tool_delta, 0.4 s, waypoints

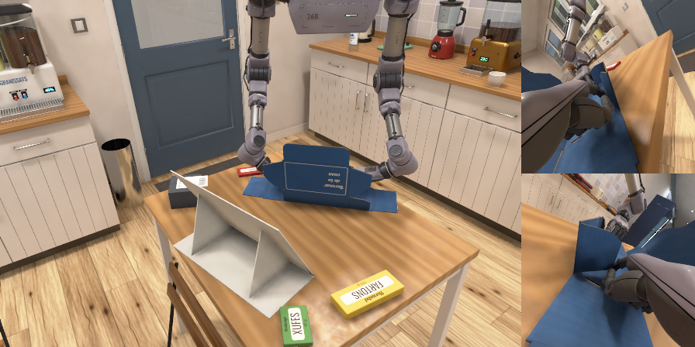R 78 817 1230, 24 97 -7, 91 -25 -34, 0, tips 33 78 94, 26 111 121, 5 40 64, -11 37 59, -27 36 54. L 327 807 1210, -33 94 8, 91 34 -23, 0, tips 33 -78 94, 27 -111 121, 5 -41 64, -11 -38 59, -27 -36 55. Base. Camera 810, -2 51 86, 100 4 0

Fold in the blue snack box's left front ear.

R506494510507500498500t500499500i498479505m500500500r500500501l500500500 L488514492500500500500t500500501i500500500m500500500r500499500l500500500
